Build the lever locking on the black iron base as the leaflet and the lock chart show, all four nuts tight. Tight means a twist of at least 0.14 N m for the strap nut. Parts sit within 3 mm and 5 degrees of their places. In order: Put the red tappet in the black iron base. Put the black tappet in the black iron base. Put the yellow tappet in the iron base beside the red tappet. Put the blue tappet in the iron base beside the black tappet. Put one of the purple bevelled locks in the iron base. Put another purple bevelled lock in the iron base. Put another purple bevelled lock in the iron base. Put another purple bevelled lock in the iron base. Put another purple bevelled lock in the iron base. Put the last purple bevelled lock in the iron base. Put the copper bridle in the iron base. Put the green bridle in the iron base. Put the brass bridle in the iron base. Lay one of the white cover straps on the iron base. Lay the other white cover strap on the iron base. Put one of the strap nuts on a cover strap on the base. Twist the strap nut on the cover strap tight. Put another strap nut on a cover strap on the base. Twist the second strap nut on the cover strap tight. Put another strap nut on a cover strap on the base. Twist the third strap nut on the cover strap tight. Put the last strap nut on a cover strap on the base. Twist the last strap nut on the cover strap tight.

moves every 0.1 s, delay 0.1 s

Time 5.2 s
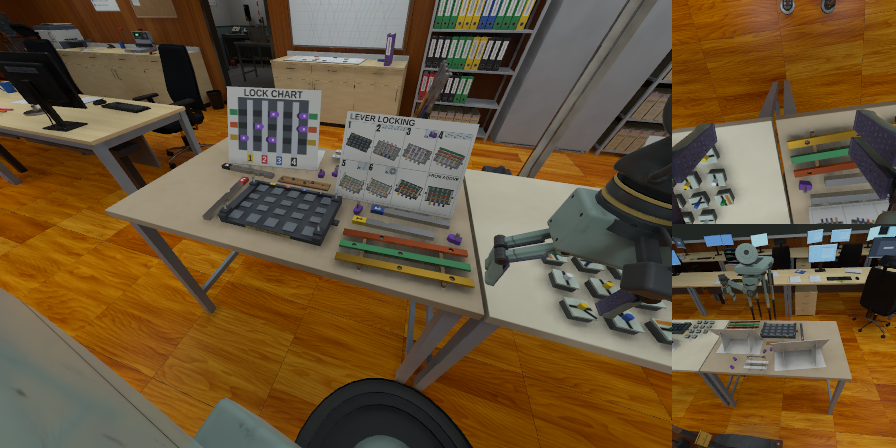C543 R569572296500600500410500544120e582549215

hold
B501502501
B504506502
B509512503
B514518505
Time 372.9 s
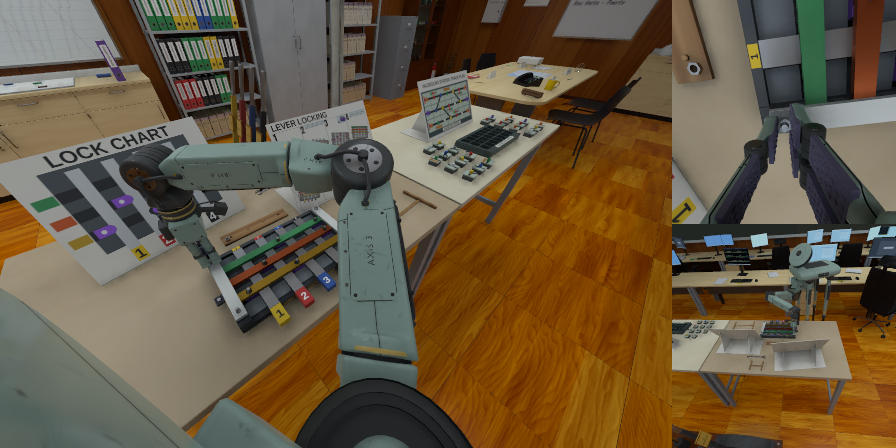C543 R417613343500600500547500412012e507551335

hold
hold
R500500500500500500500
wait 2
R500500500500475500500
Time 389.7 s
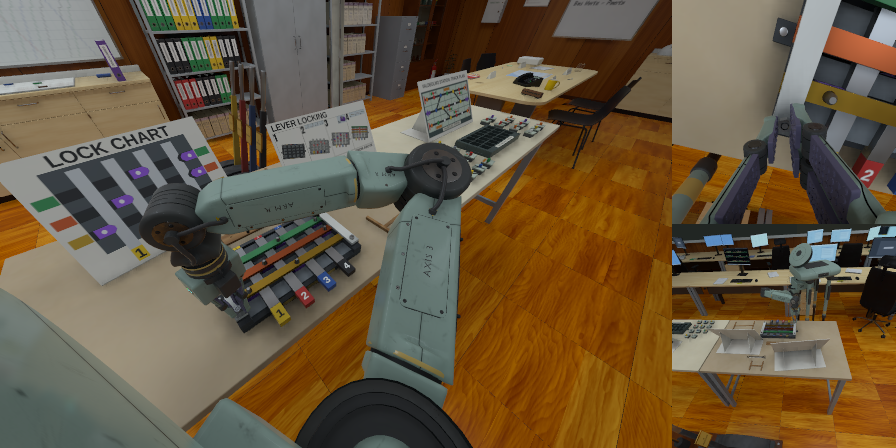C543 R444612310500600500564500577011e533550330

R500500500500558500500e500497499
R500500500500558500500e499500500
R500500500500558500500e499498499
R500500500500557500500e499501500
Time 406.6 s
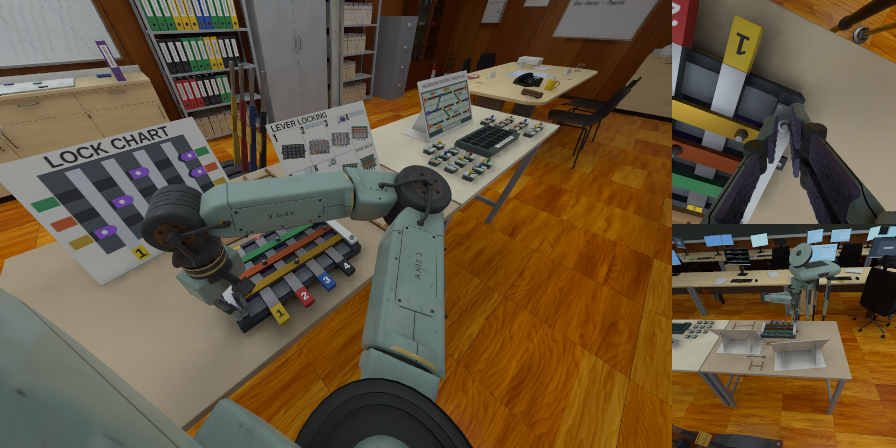C543 R445612311500600500445500417011e531562334

R500500500500562500500
R500500500500562500500
R500500500501562500500e502487495
R500500500501562500500e501495498
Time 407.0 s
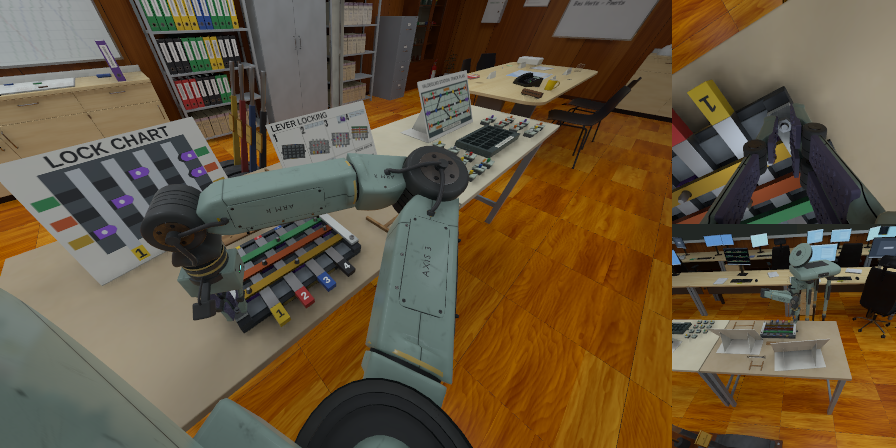C543 R445612310500600500400500492011e533552331

R500500500500561500500e500500500
R500500500500562500500e501497499
R500500500500562500500e500499499
R500500500500561500500e500501500
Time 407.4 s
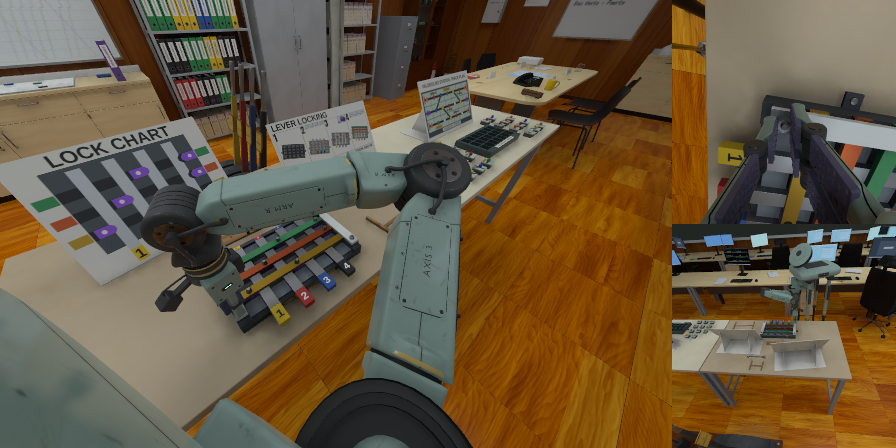C543 R445612310500600500431500572011e533550330

R500500500500562500500e500500500
R500500500501563500500e499504502
R500500500501561500500e500498499
R500500500500562500500e499500500
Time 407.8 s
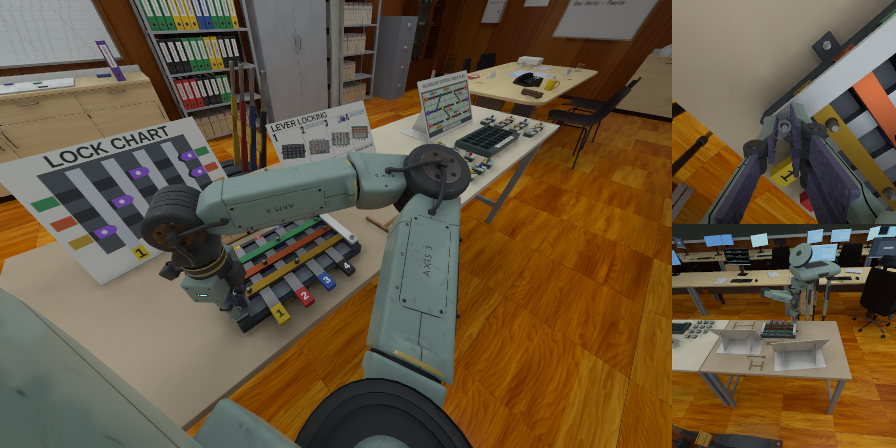C543 R444612310500600500514500599011e533551330

R500500500500562500500e500497499
R501500500500561500500e499503501
R501500500500561500500e500496498
R500500500500562500500e499500500
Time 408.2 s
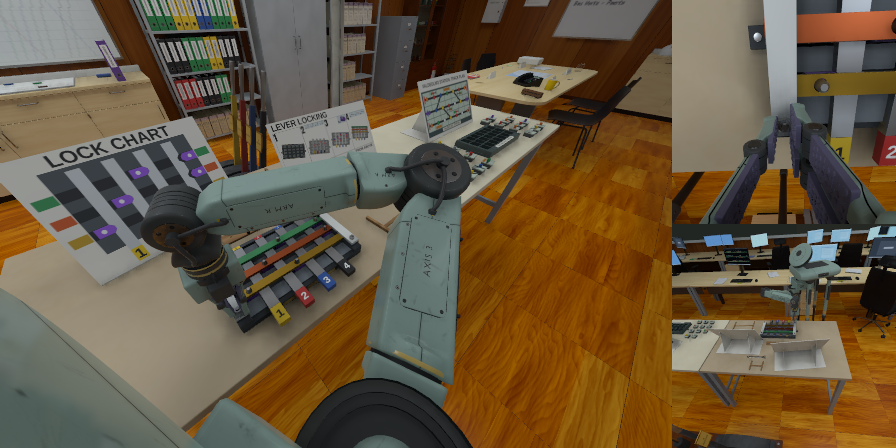C543 R444612310500600500586500551011e533551330

R500500500500561500500e499502501
R500500500499561500500e499500500
R501500500499561500500e501489495
R500500499500558500510e500497499
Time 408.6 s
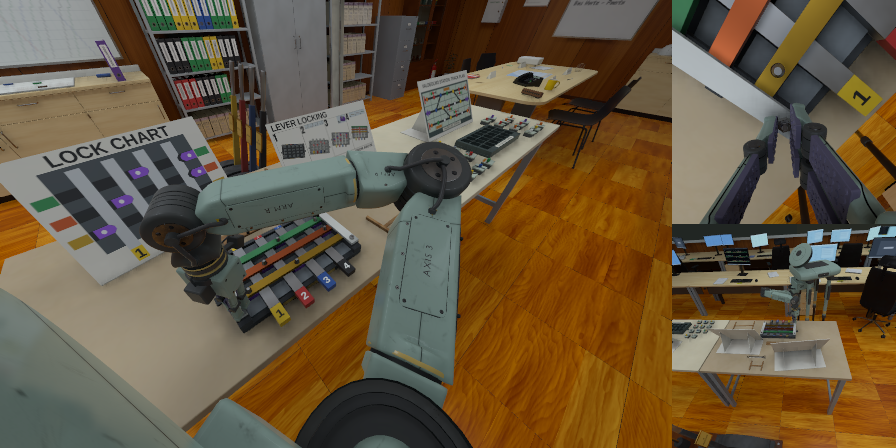C543 R444613311500600500594500465011e533550330

R500500499500537500507e499505502
R500500500500514500500
hold
R500500500
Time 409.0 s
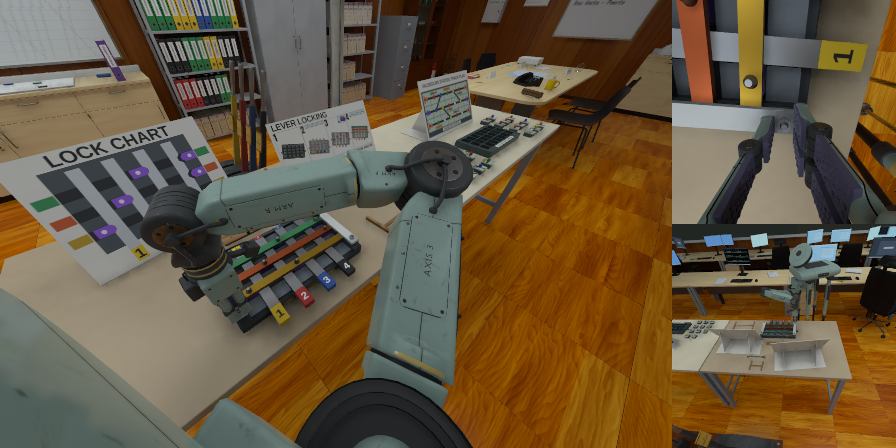C543 R444612310500600500569500428019e533550330

hold
hold
R500500500500476500500
R500500500500453500500e498523509
R500500500499442500500
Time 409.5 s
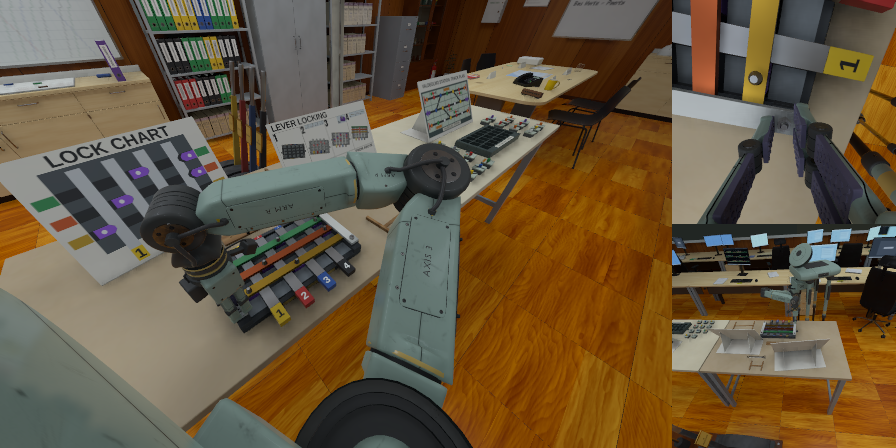C543 R445612311500600501584500445019e533551330

R500500499500441500500
R500500499500441500500e495523507
R500500499500441500500
R500501500500442500500e497515504
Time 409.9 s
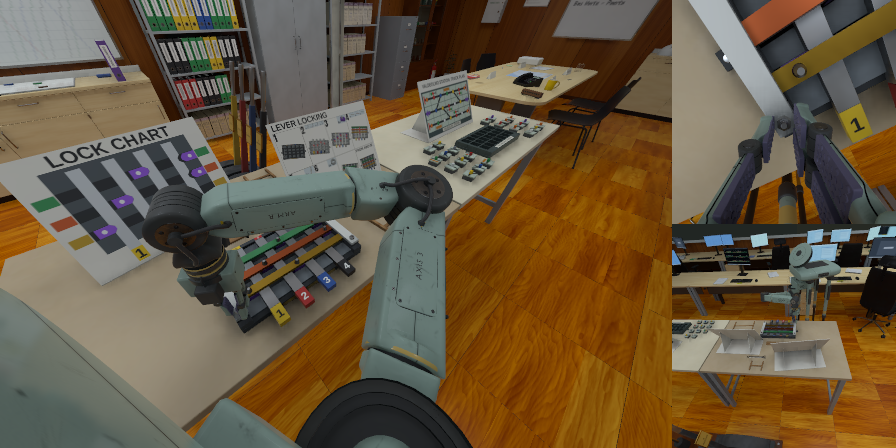C543 R445613310500600500596500527019e531562334

R500500500500441500500e498503501
R500500500501442500500
R500500500500441500500e500496499
R500500500500441500500
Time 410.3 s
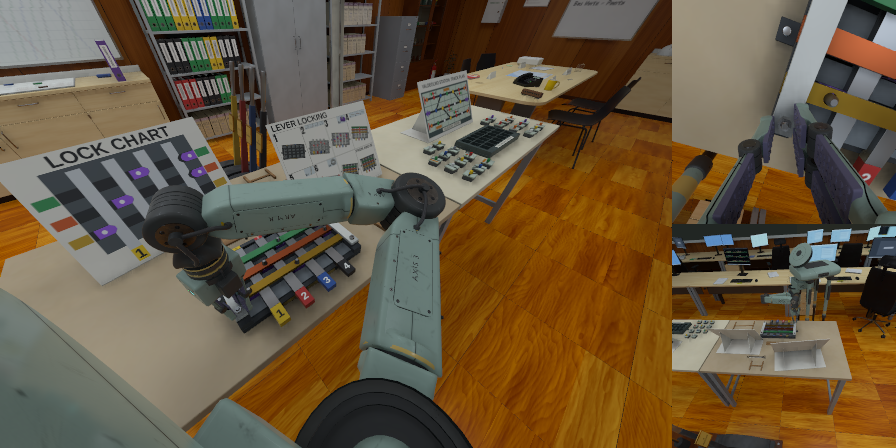C543 R445613310500600500543500590019e530566335

R501500500500442500500e502497499
R500500500500442500500e500500500
R500500500500442500500e500496499
R500500500500441500500e500500500
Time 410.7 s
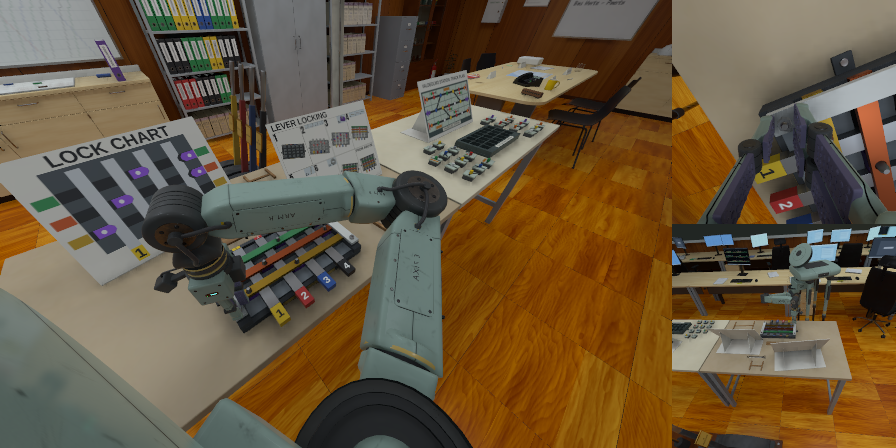C543 R445612310500600500461500592019e531565335

R501500501500441500500e500502500
R500500500500442500500e501499500
R500500500500441500500
R500500500500441500500e501496499
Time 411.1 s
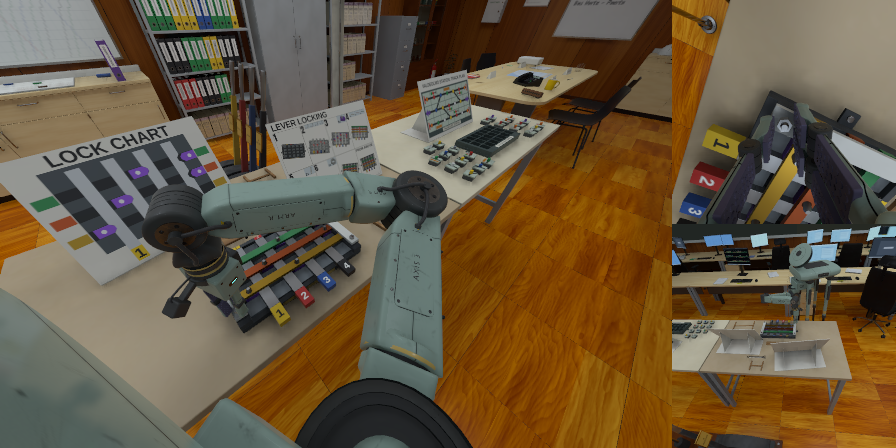C543 R445612310500600500405500530019e531565335

R500500500500442500500
R500500501500441500500e501496499
R500500500500442500500e500500500
R500500501500441500500e500497499
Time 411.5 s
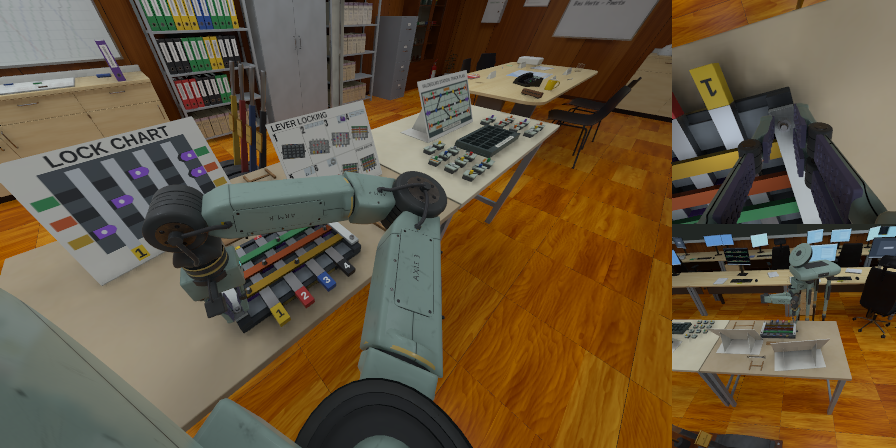C543 R445613310500600500415500448019e531565335

R500500500500446500500e500497499
R500500500500465500500
R500500500500486500481
hold
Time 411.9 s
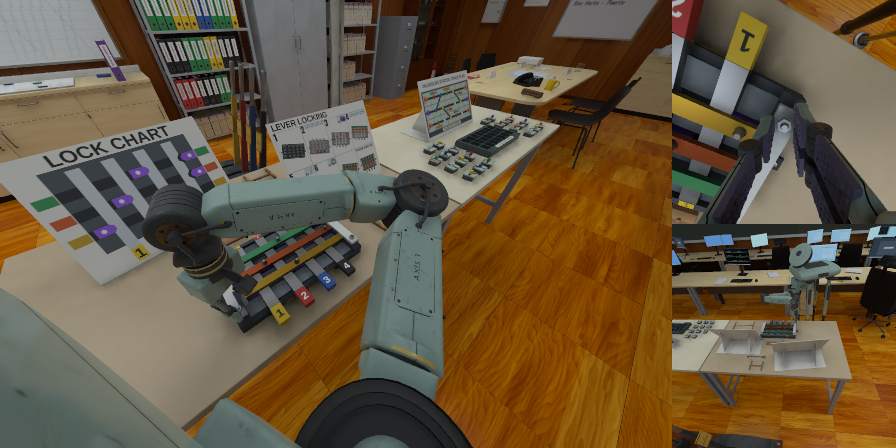C543 R445612310500600500462500408019e531564335

R500500500
hold
hold
hold
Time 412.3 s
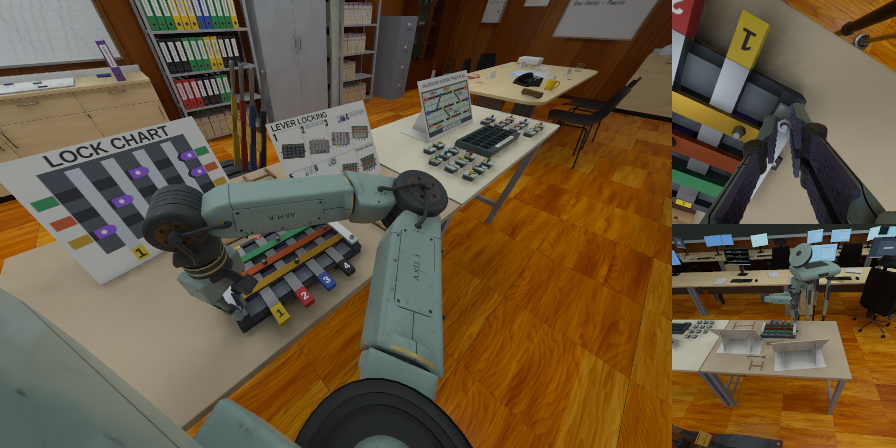C543 R445612310500600500462500408012e531565335

hold
hold
R500500500500504500500
R500500500500524500500
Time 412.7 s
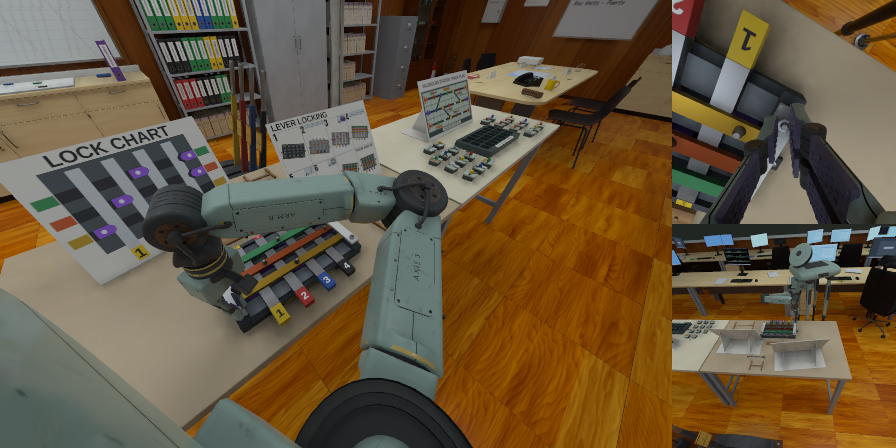C543 R445612310500600500461500408011e531565335

R500500500500546500500
R500500499500558500500
R500500499500560500500
R500500499500561500500
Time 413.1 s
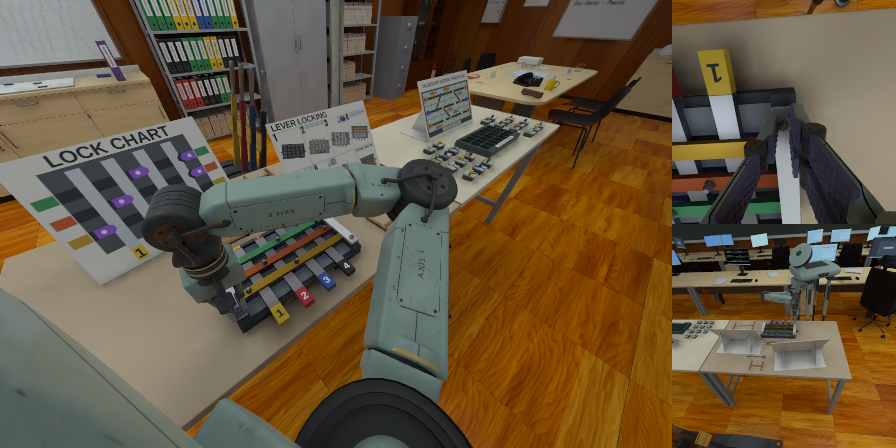C543 R445612310500600500413500452011e532559333

R500500500500559500500
R500500500500560500500e501489496
R500500500500561500500e500502501
R500500500500561500500e500502501
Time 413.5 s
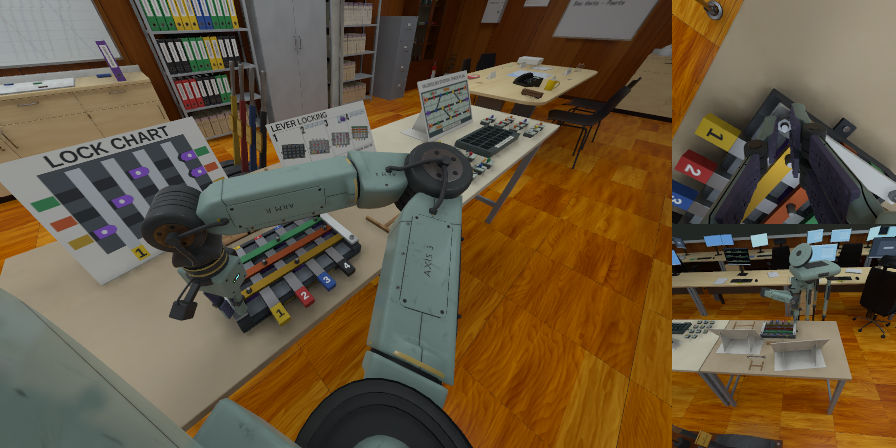C543 R445613310500600500406500535011e533550330

R500500500500560500500e500500500
R500500500500560500500e500498499
R500500500500560500500e499503501
R500500500500560500500e499498499
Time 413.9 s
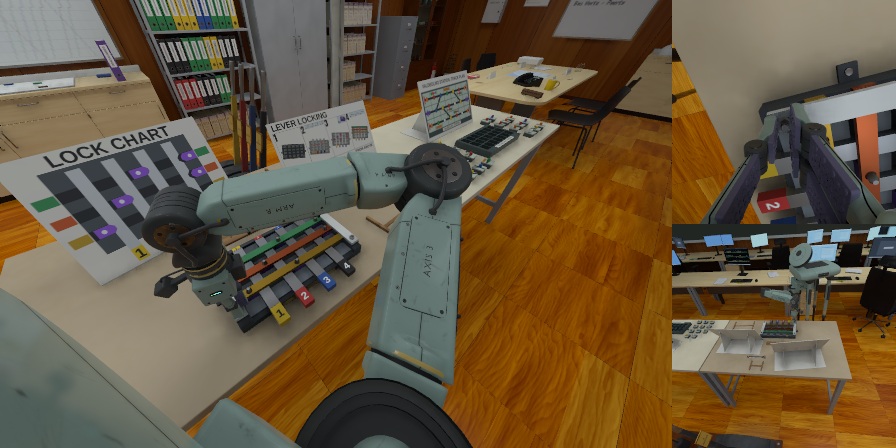C543 R445613310500600500468500595011e533551330

R500500500500560500500e499500500
R500500500500560500500e499497499
R500500500500561500500e499502501
R500500500500561500500e499500500
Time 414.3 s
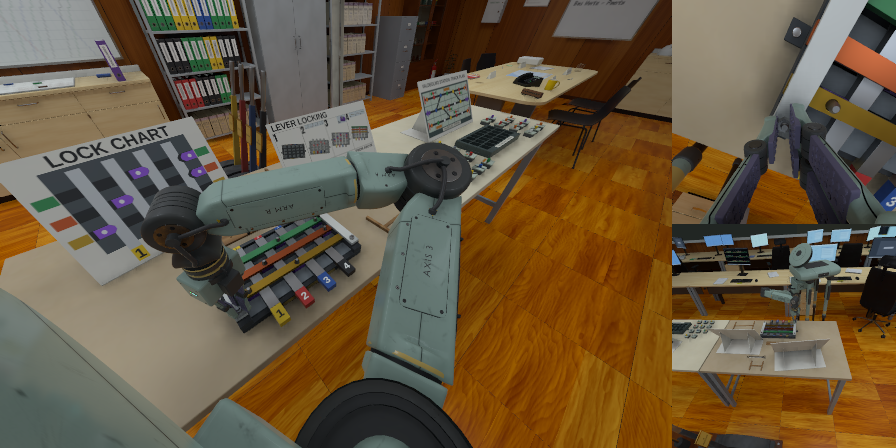C543 R444613310500600500552500585011e533550330

R500500500500559500500e499503501
R500500500500553500500e500497499
R500500500500545500500e500499500
R500500500500537500500e499504502
